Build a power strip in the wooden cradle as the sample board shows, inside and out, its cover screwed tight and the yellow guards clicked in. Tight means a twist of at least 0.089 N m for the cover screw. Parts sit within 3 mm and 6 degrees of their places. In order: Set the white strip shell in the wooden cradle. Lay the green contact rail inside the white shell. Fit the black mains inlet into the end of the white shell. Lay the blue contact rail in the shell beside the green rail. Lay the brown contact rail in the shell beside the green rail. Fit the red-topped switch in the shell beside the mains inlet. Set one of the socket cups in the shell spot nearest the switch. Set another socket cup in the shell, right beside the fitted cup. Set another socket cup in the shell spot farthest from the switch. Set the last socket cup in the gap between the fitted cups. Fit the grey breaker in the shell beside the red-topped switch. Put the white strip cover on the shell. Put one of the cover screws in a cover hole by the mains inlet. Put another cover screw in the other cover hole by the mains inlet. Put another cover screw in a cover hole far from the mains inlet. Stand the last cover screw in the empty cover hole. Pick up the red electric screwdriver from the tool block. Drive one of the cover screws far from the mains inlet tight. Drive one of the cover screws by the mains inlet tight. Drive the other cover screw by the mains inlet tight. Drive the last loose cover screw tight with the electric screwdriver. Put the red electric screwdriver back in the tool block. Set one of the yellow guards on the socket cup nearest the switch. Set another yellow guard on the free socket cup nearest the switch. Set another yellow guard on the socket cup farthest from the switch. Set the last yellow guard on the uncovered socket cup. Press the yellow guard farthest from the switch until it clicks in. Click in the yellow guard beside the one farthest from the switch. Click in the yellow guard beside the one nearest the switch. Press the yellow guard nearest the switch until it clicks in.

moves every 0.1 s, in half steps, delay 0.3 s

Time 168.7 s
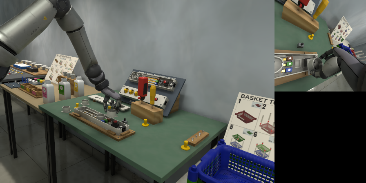C515 R473581467493600499600507503025t513512604i512562605m506538552r491536547e433476423

R418540594e477554564
R442556566e489558554
R468558536
R487544514
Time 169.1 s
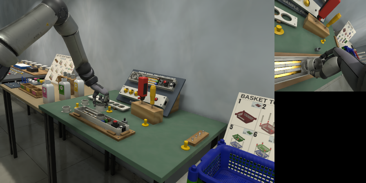C515 R459581484491600499600509504025t513512604i512562605m506538552r491536547e427480433

hold
R498508499502500501500
hold
hold
